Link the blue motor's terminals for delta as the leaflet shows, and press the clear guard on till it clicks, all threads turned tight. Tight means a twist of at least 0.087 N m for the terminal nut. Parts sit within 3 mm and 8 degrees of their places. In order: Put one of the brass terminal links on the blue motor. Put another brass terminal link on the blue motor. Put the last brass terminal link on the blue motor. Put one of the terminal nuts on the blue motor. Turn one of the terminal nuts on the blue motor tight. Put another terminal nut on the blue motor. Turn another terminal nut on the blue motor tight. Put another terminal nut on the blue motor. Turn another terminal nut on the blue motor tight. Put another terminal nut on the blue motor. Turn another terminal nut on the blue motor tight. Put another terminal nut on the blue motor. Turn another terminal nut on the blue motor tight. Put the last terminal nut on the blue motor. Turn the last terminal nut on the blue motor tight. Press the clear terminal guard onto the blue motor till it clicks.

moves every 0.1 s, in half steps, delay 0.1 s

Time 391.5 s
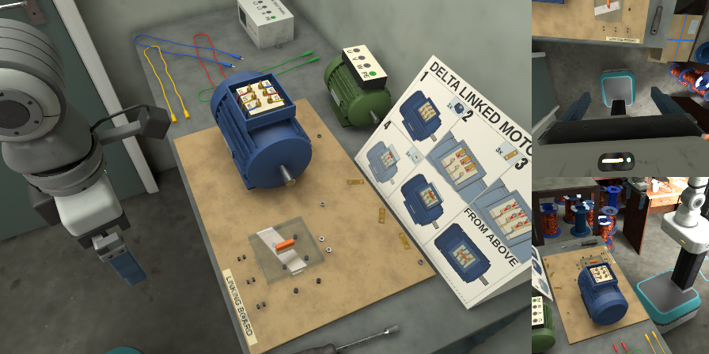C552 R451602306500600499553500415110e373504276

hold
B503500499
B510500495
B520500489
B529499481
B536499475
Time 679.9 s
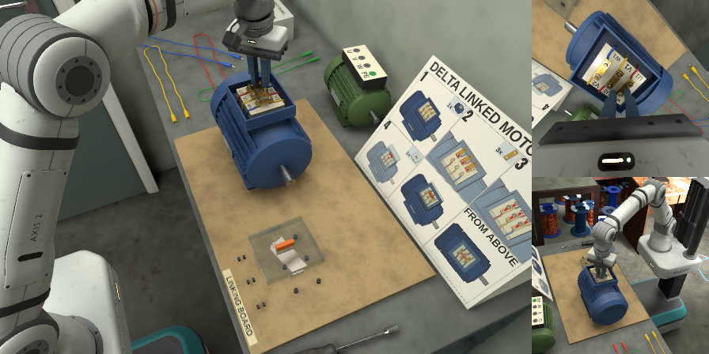C552 R490633417500600500406501535014e436565342

R500500500500408500500
R500500500500388500500
R500500500500386500500
R500500500502386500500
R500500500502386500500
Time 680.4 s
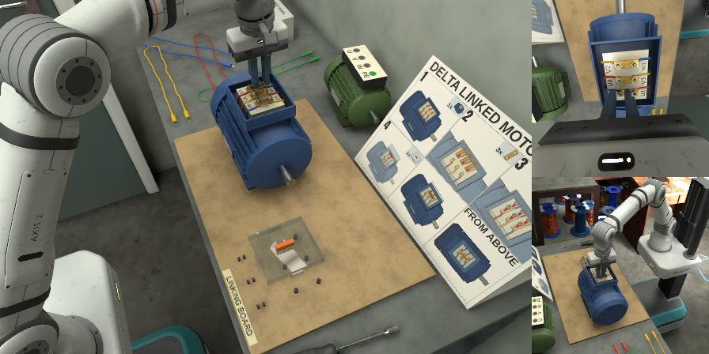C552 R490633418500600500419500441014e436565342

R500498500500384498500
R500498500500384498500
R498498500500386500500
R500500498500386500500
R500500500500384498500
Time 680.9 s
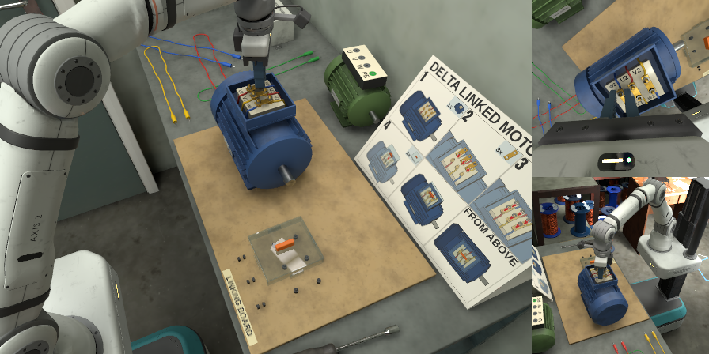C552 R490633418500600500515501401014e436565342

R500500500500384498500
R498498500500386498500
R500500500500386500500
R500500500500384500500
R500500500500384498500
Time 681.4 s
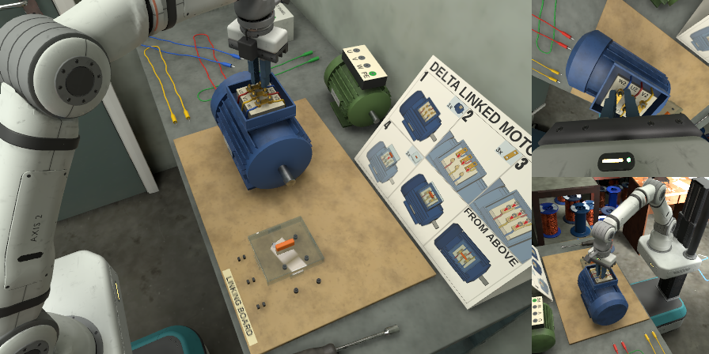C552 R490633418499600500595501468014e436565342

R500498498500386498500
R500498500500386498500
R500500500500386500500
R498500500500386500500
R500498500500384498500
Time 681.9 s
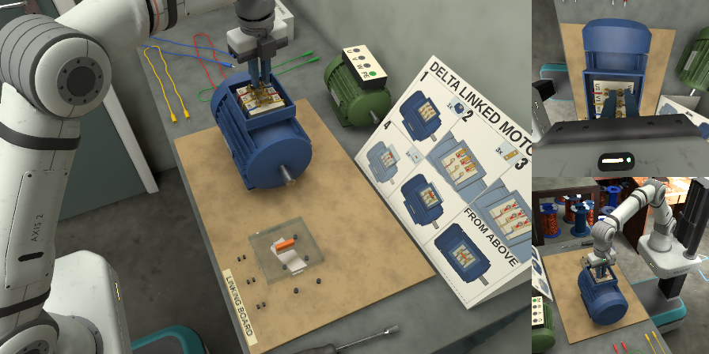C552 R490633418499600500579501561014e436565342

R500498500500384498500
R500500500500386498500
R500500500500394500500
R500498498500434500500
R500500498500476500500
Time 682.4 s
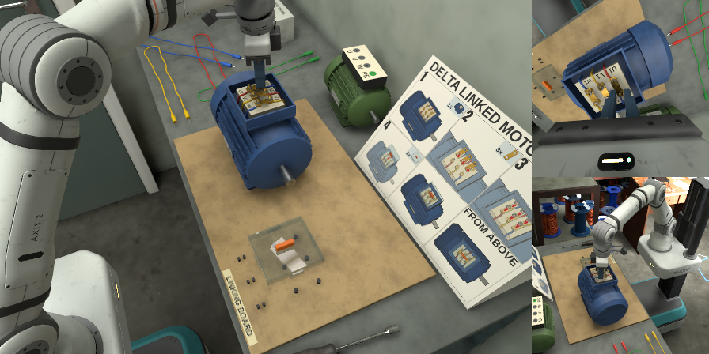C552 R490633418500600499490501599014e436565343

R500500500
hold
R500500500500502500486
hold
hold
